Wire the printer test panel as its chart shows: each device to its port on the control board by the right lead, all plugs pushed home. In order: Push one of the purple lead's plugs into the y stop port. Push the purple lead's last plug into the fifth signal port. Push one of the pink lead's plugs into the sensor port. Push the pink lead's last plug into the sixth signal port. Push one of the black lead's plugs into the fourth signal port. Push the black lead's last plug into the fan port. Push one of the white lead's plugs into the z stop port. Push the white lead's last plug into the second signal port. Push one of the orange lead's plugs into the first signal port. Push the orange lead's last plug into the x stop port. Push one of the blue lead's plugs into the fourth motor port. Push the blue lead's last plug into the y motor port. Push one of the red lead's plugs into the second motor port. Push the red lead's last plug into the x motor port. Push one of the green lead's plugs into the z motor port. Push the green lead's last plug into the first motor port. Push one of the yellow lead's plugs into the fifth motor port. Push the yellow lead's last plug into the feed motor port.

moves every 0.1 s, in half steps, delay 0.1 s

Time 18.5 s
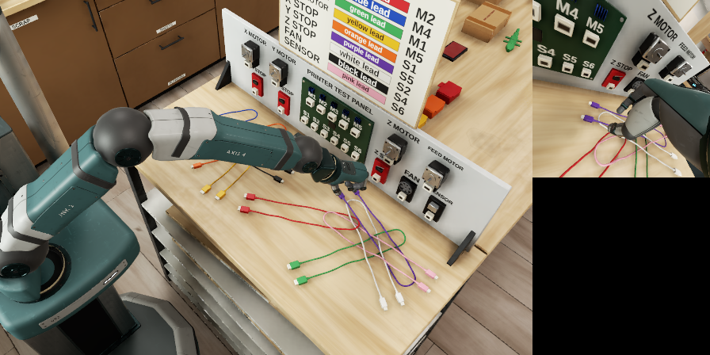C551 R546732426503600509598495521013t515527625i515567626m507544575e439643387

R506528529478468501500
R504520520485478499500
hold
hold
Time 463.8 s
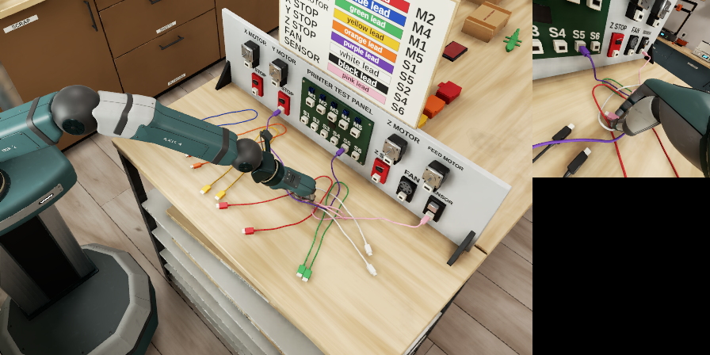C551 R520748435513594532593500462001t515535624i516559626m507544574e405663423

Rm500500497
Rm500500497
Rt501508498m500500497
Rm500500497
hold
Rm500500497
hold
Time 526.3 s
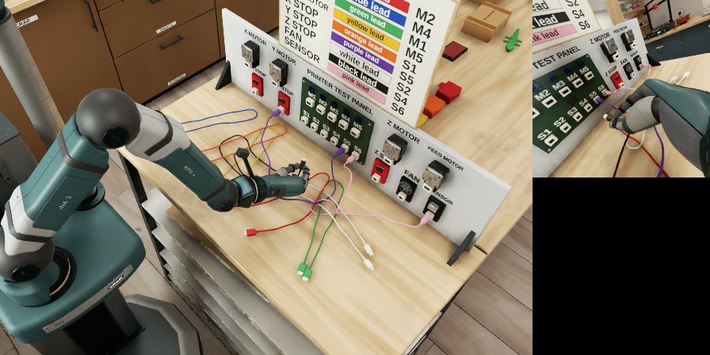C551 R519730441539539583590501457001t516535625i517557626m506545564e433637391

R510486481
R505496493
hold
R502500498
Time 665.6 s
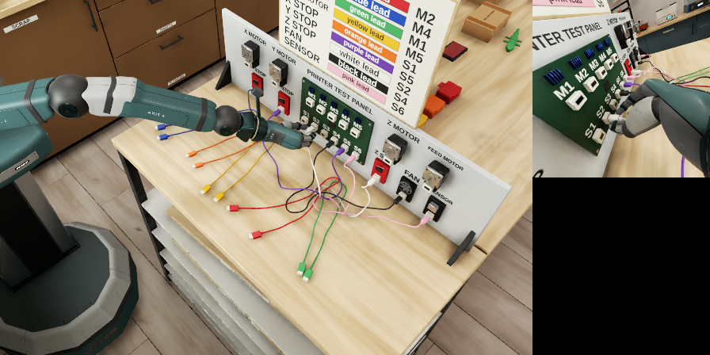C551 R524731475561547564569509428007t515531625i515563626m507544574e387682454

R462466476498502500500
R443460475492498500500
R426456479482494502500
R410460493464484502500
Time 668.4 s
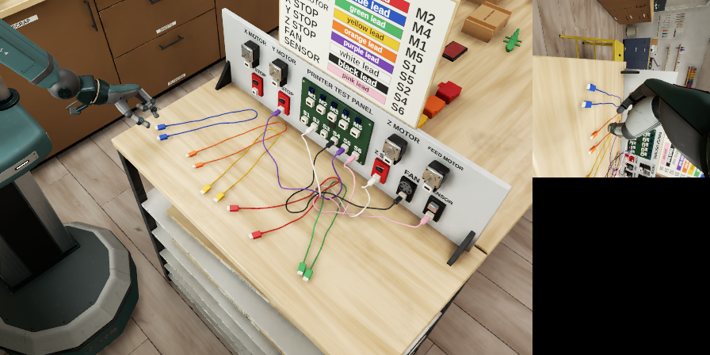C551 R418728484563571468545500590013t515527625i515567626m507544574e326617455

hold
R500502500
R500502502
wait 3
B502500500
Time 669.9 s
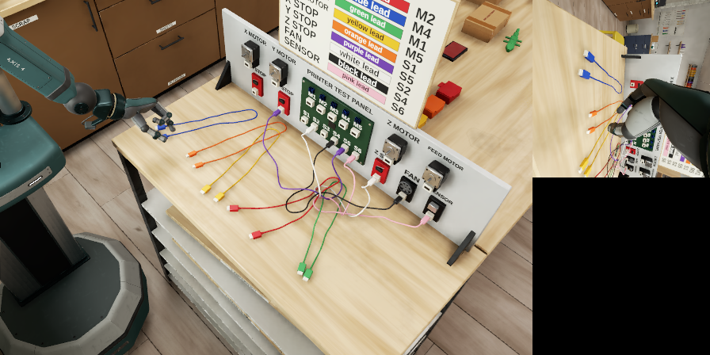C551 R433728469563571468545500589013t515527625i515567626m507544574e341617440

B568500498
B570500498
B571500498
B572500499
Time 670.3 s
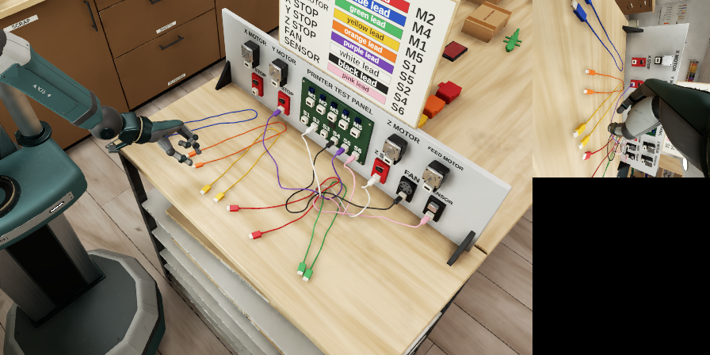C551 R452728448563571468545500589013t515527625i515567626m507544574e361617420

B570500499
B567500499
B563500499
B558500499
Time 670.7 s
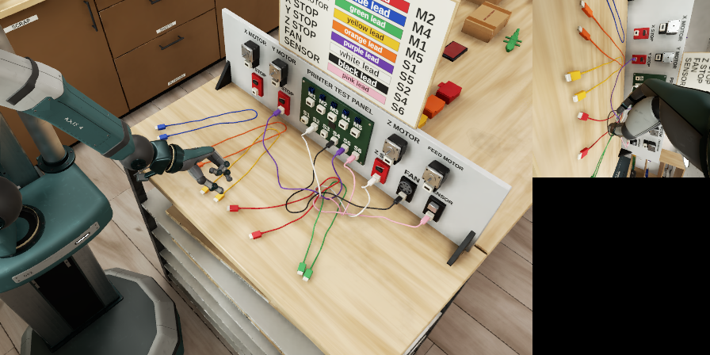C551 R473728426563571468545500589013t515527625i515567626m507544574e381617399

B551500499
B544500499
B536500499
B527500499
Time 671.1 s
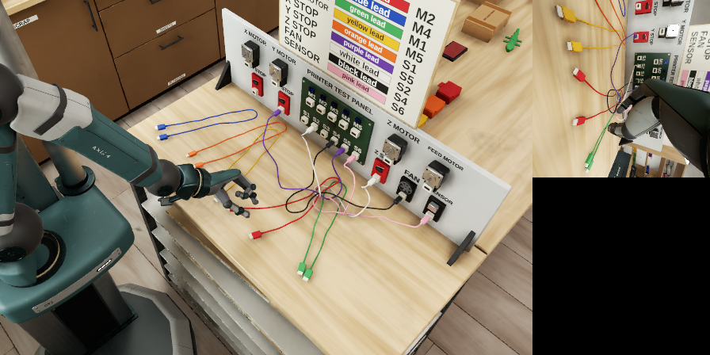C551 R487728411563571468545500589013t515527625i515567626m507544574e396617383

B517500500
hold
hold
hold
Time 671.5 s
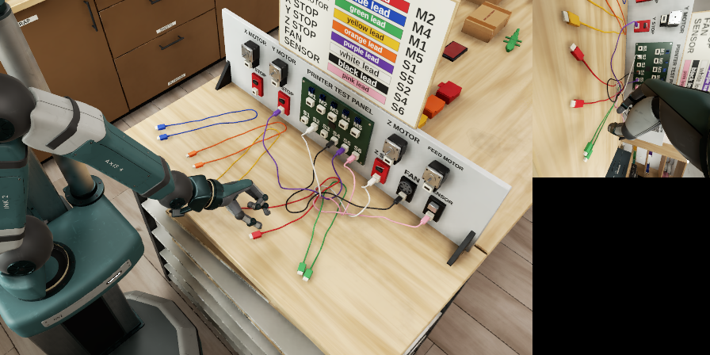C551 R494728404563571468546500589013t515527625i515567626m507544574e402617377

hold
R502500498
hold
hold
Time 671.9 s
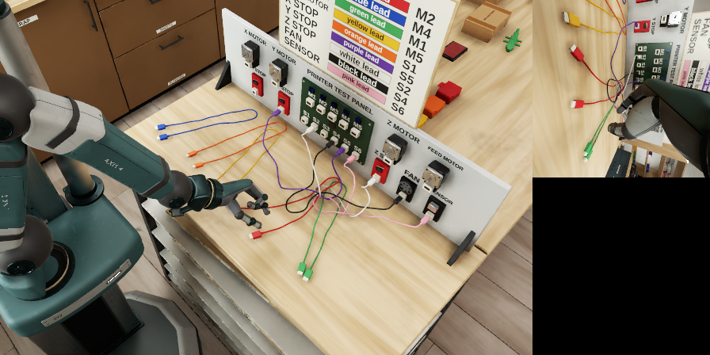C551 R494728404563571468546500589013t515527625i515567626m507544574e402617377

R489502515500496500500
R479504533500490500500
R462506561500482500500
R448510583500476500500
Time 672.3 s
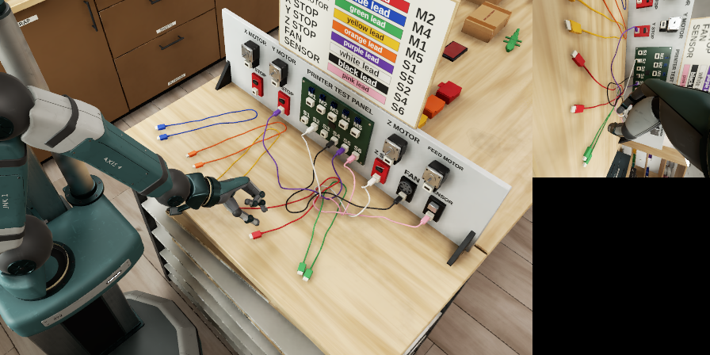C551 R492729407564571470543500590013t515527625i515567626m507544574e401617377

R439512597500472500500
R435512608500470500500
R432512613502468500500
R429514614502468502500
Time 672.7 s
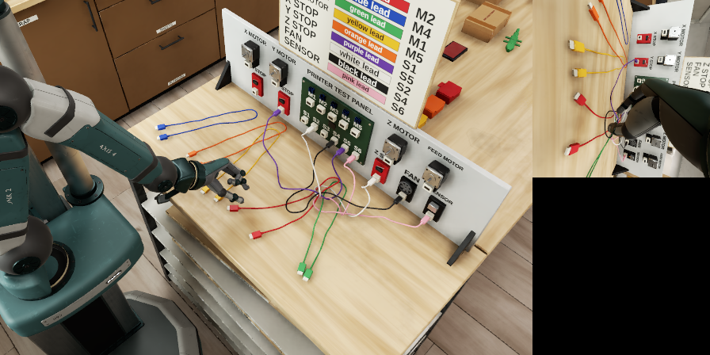C551 R480731426569570482525501597013t515527625i515567626m507544574e399617382

R420516612500468502500
R414518605500468500500
R411520589500470500500
R413520572502472500500
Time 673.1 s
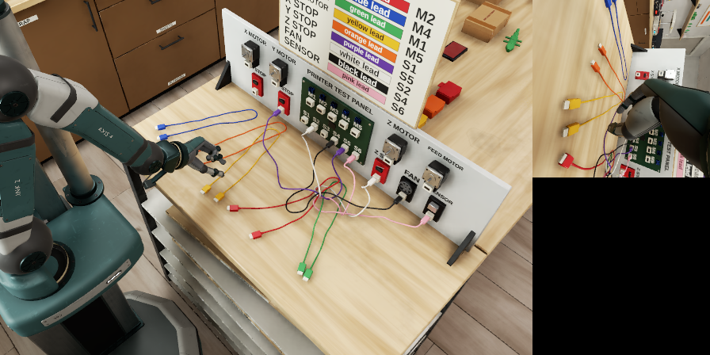C551 R467734446571571496505501600013t515527625i515567626m507544574e399618389

R431516552502480502500
R453510537500486502500
R474504522
R488502509
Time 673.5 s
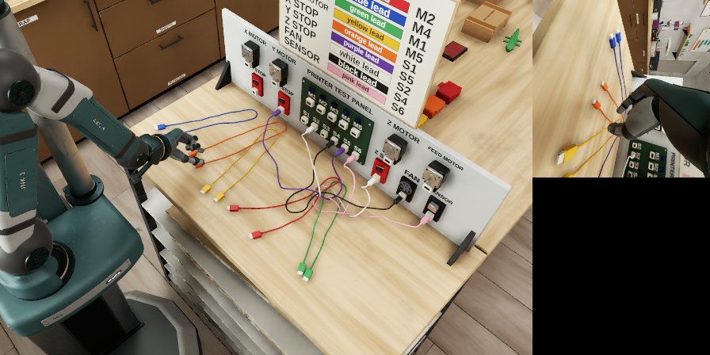C551 R452737459570571508488500599013t515527625i515567626m507544574e397619394

hold
hold
R497512503500498500500
R495526503
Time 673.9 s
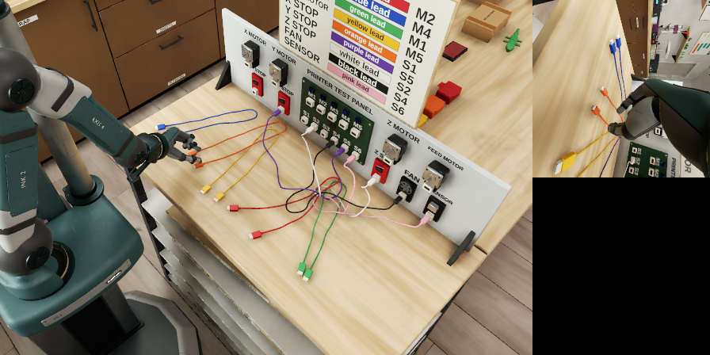C551 R450738460570571509486500599013t515527625i515567626m507544574e397619394

R495534503502498500500
R495534503
R497530503
R498524500
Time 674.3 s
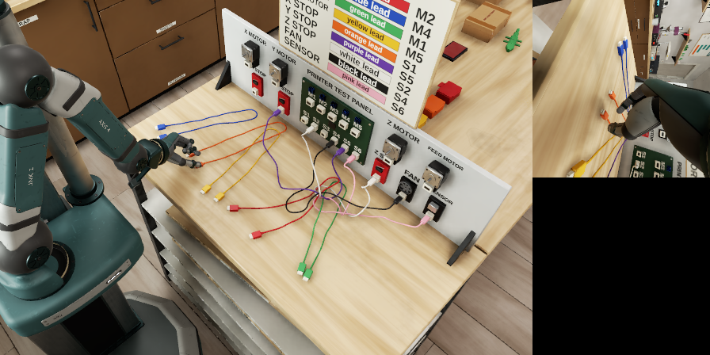C551 R449743461570571511485500599013t515527625i515567626m507544574e401622400

R498520500
R498520500
R500512500
hold
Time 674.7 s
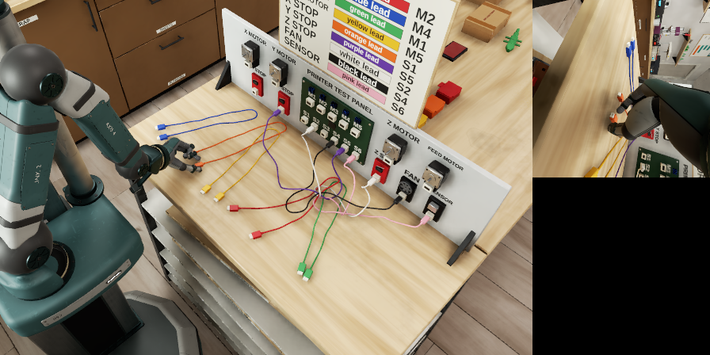C551 R449748461570571511485499599013t515527624i515567626m507544574e403625404

Rt501506500i500495500
hold
Rt501506500i500494500
Rt501506500i501492500
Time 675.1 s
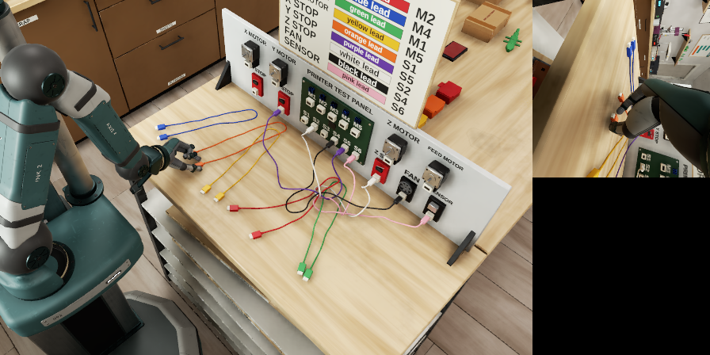C551 R449749461570570511485499599010t514530625i515565626m507544574e404625405

Rt501505500
R502506498498500500500t501505500i501490499
R502506498t501505500i502489499
Rt501505500i502489499
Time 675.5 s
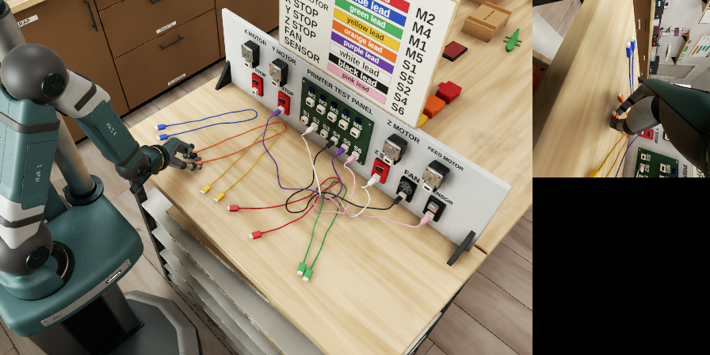C551 R449748462570570512485499599002t515536625i515562627m507544574e404625405

Rt501503498i502491497
Rt501507497i502488496m500500498
Rt502511495i503484494m500500497
hold
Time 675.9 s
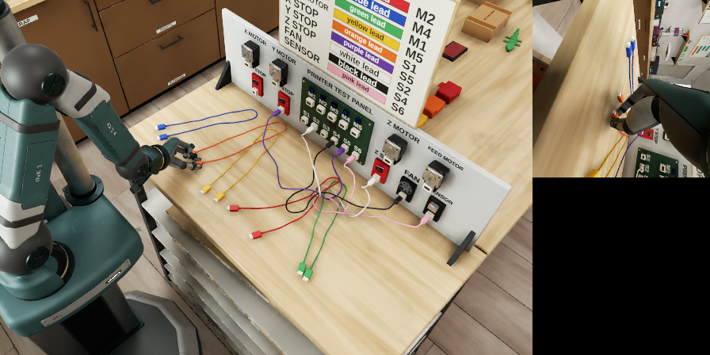C551 R449748462570570512485499599000t515536624i515560627m507544574e404625405

Rt501510497m500500497
Rm500500497
Rm500500497
Rm500500497
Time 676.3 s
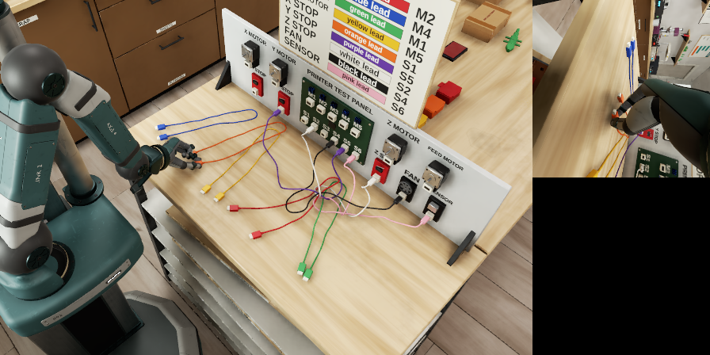C551 R449748462570570512485499599000t515538624i515560627m507544570e404625405

hold
R501506496497504507500t500508498i502486496m500500497
R503508495493508516500t500506498i502487496m500500497
R505508497493516526500t500505498i502488496m500500497
R506508501495522534500t500505499i502489497m500501498
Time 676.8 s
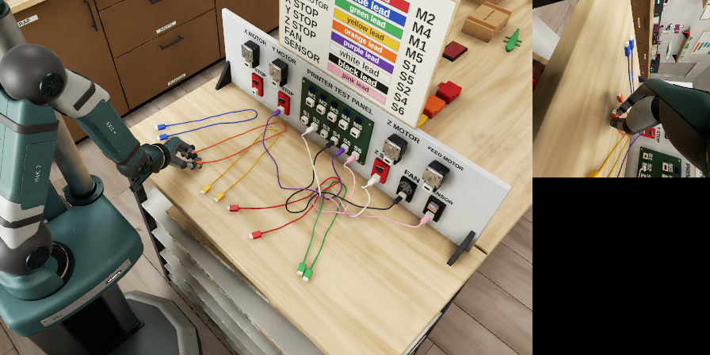C551 R449748462567573509487499599000t515537624i515560627m507544566e403625404

R507510503496528538500t500505499m500501500
R509510502498530537500t500505499i501491498m500500501
R509512504500532537500t501506498m500499502
R509512504501534534500
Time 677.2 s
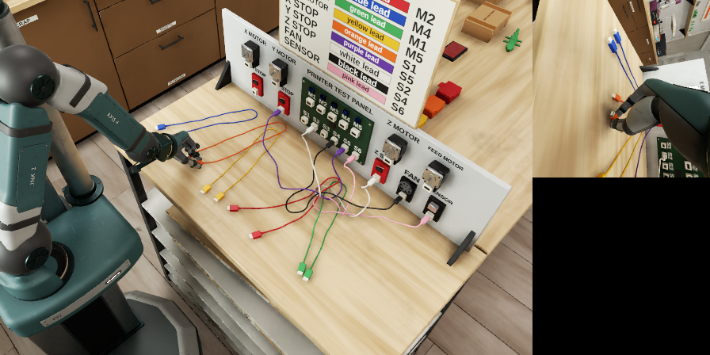C551 R449748463551586499503499600002t515535625i516558626m507545564e402623401

R509512502503536534500i501494498m500500502
R509514502505536532500
R511514502508538529500
R510514500510540527500
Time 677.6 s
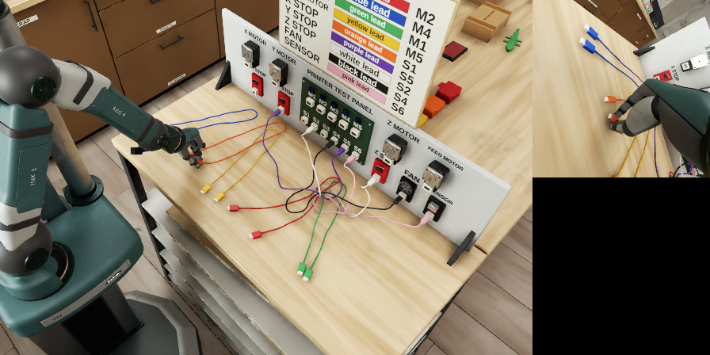C551 R450748464525596492530500595003t513531625i516554625m507544567e403623400

R510514500512540526500t503510498
R510514500513540524500i500498499
R511514502515540523500
R509514502517540521500
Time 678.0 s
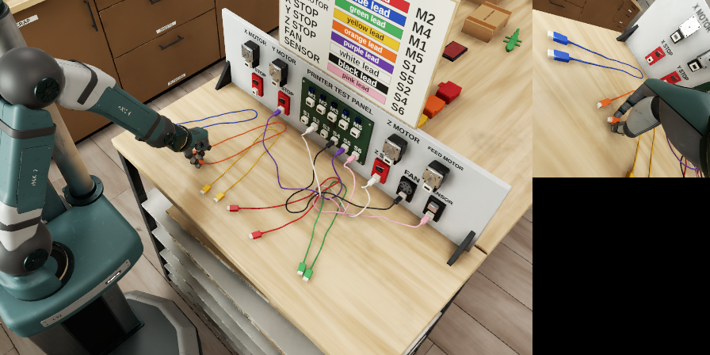C551 R451748464505600496555500583003t509530625i516553625m507544567e404623400

R508514500519540520500
R506514501520540518500
R506516499524540517500
R506516499526540515500
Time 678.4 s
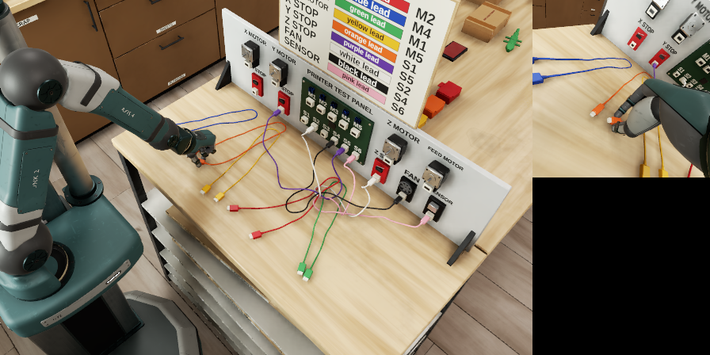C551 R452748465491599509576501565003t508532625i516554625m507544567e405624400

R506516499528538514500
R506518499530538514500
R504520499531536512500
R503522497533534511500
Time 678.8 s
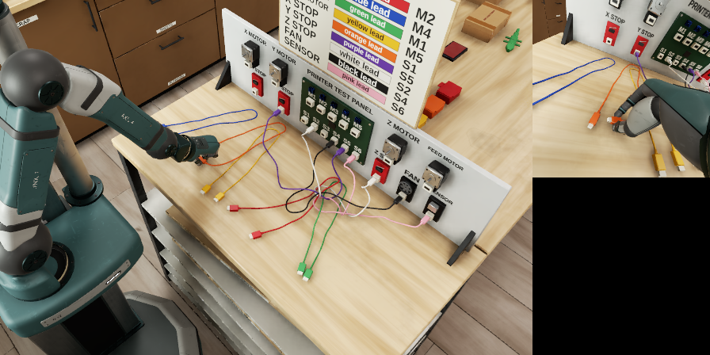C551 R453747465486595528590501544002t508533624i516555625m507544567e406624400

R506522499535532509500
R506524499537530508500
R505524497538528506500
R507522496540526504500
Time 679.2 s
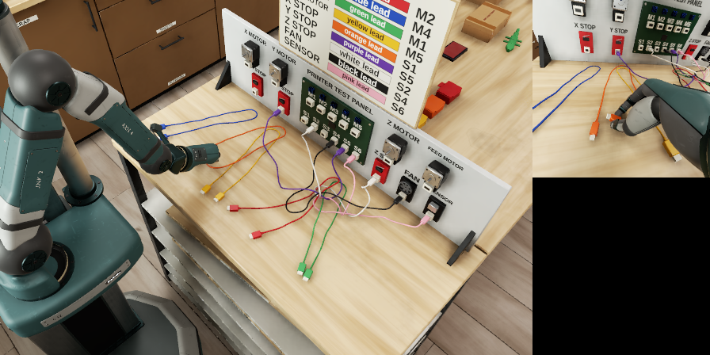C551 R454748465489583555598501520001t515535624i516557626m507544567e409626402

R509522494540524504500
R509522494540522504500
R509522496541518501500
R509520496541516499500
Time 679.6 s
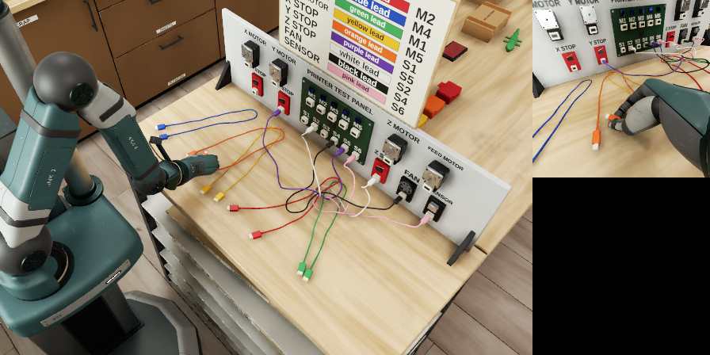C551 R455749465497566575600500504002t517533625i516555625m507544567e415632408

R507520496534512499500
R507518496524508499500
R506514499512504499500
R504514499504502501500
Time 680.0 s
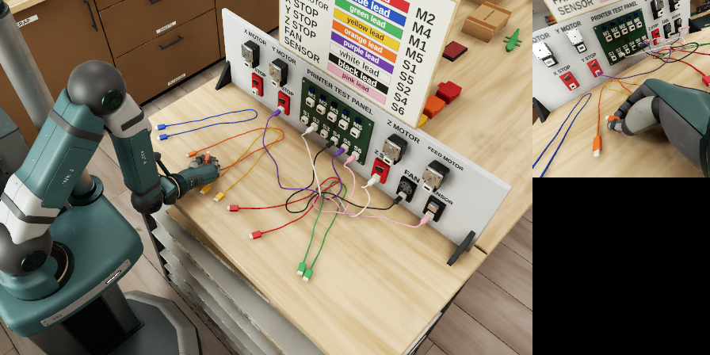C551 R457749465506542591600500494003t518531626i517553625m507544567e423642416

hold
hold
Rt498512497i501496499m500500502
R502508500t498516496i501493498m500500501
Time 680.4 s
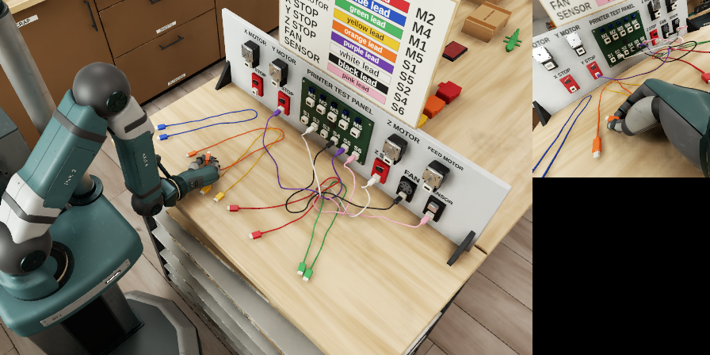C551 R457749465506539592600499493003t518531626i517553625m507544566e424644416

R502494500t498518495i501490497m500501499
R504472499m500501498
R514446497500504502500t499517495m500501497
R531432491500506502500t500512496i502490496
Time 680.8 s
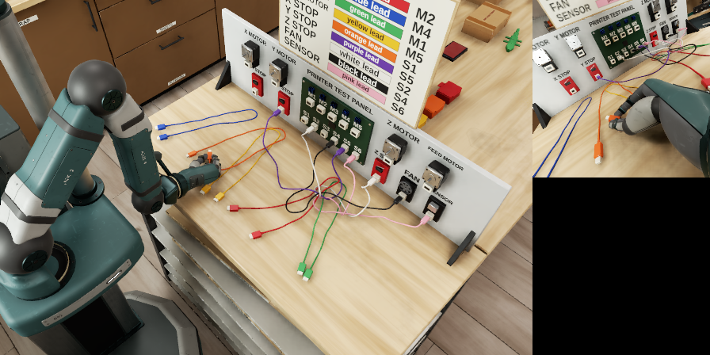C551 R458746465507540591600500493001t515534625i516556626m506544565e422641414

R563444480500514500500t500509497i501493497
R592464470500518500500m500500501
R607474465500522500500
R610476462500522500500t501510497i502490497
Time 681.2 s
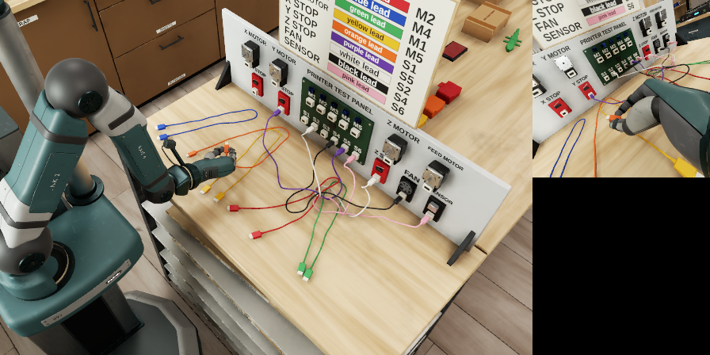C551 R473735461516540590598501482002t515534625i516557626m507545564e419632404

R612478459500522500500t501511497i502489497
R612480459500520500500t501512497i502488496m500500499
R606480461500518500500t501513496i502487495m500500498
R596480463500516500500t501514496i502486495
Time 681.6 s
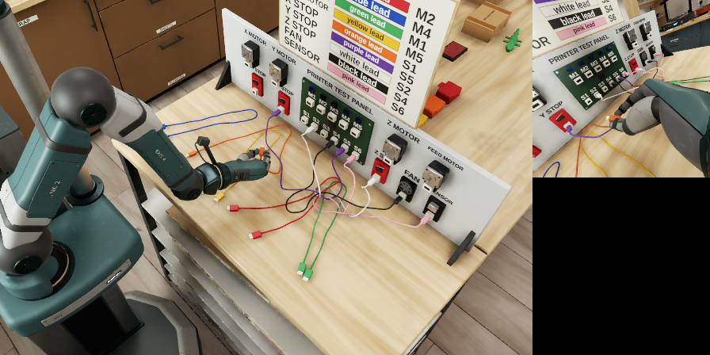C551 R496731454528540587595501469001t515535625i516556626m507545565e423632398

R573486470500512500500t501515495i502486495
R551492479500508500500
R526496488t501513496i502488496
Rt501509497i501491497
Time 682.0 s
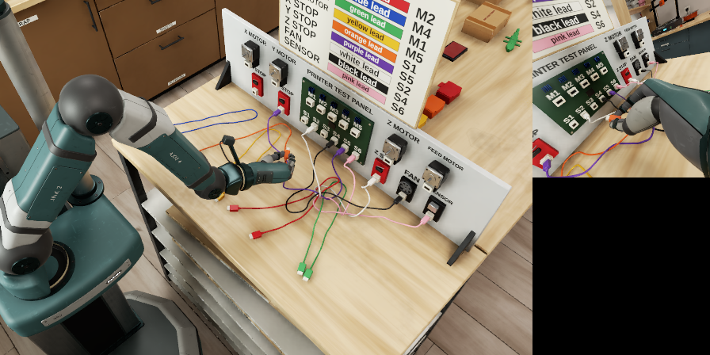C551 R510728450535540585592502462001t515535625i516556626m507545563e427633394

Rt501508498i501492498m500500501
R501500496m500500502
hold
hold
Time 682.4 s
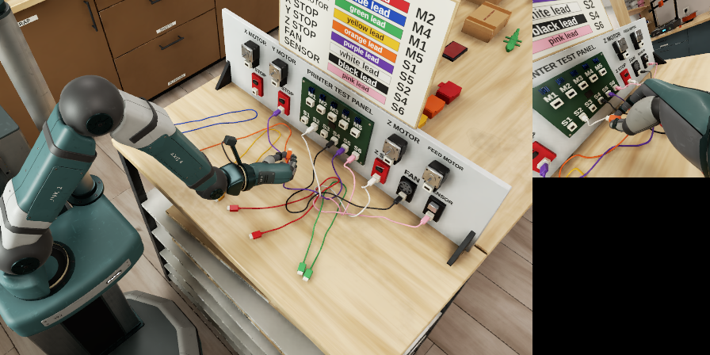C551 R511728449535540585592501461002t515534625i516557627m507545564e427633394

hold
R500500498
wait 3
B497500500
B489500500
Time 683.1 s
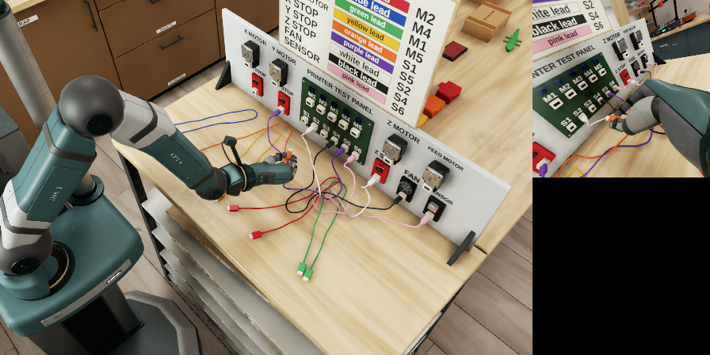C551 R511728449535540585592501461002t515534625i516557627m507545565e427633394

B477500501
B464500502
B453500503
B444500503
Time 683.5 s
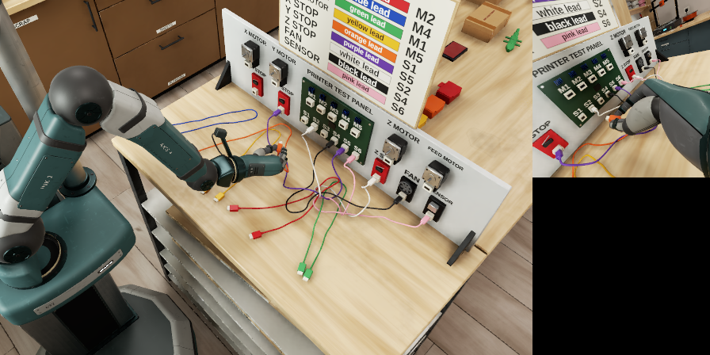C551 R503728457535540585592501461002t515534625i516557627m507545565e421633400

B438500503
B434500503
B433500503
B434500503
